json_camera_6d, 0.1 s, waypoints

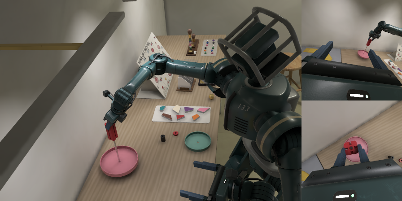R -178 105 1420, -33 57 75, 52 -55 65, 35. L 124 240 973, -89 -11 45, 43 -57 70, 110. Base. Camera 1171, -12 -80 -59
{"right": {"position": [-0.178, 0.105, 1.420], "rotation": [-0.787, -0.606, 0.111, 0.518, -0.552, 0.654], "gripper": 0.035}, "left": {"position": [0.124, 0.240, 0.973], "rotation": [-0.181, -0.812, -0.555, 0.428, -0.573, 0.699], "gripper": 0.110}, "base": [0.000, 0.000, 0.000]}

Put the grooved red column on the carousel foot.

{"right": {"position": [-0.171, 0.157, 1.458], "rotation": [-0.795, -0.597, 0.107, 0.510, -0.562, 0.651], "gripper": 0.001}, "left": {"position": [0.124, 0.239, 0.973], "rotation": [-0.181, -0.812, -0.555, 0.428, -0.573, 0.699], "gripper": 0.110}, "base": [0.000, 0.000, 0.000]}
